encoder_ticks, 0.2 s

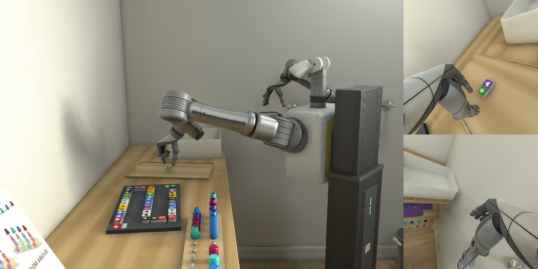R joints 42 82 -2 123 82 -97 44, 547 -424 1061, 0 0 -100, 100 0 0, 104, tips 9 -10 133, 25 112 135, 7 113 135, -11 113 131. L joints 96 76 -106 124 53 -61 96, 642 291 861, -1 -1 -100, -97 -24 1, 19, tips 14 -25 134, 17 -76 135, 7 -47 80, -11 -43 71. Torso joints 552. Base. Camera -694 1424 1349, 69 -70 -20, -72 -70 -2
2528,2986,2023,3443,2976,941,2549,104,9,-10,133,25,112,135,7,113,135,-11,113,131,3142,2917,846,3464,2656,1349,3139,19,14,-25,134,17,-76,135,7,-47,80,-11,-43,71,552,0,0,2048

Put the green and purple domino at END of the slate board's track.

2528,2987,2025,3443,2977,941,2550,104,9,-10,133,25,112,135,7,113,135,-11,113,131,3158,2819,847,3408,2696,1229,3310,20,14,-25,134,16,-75,135,7,-47,80,-11,-44,70,552,0,0,2048
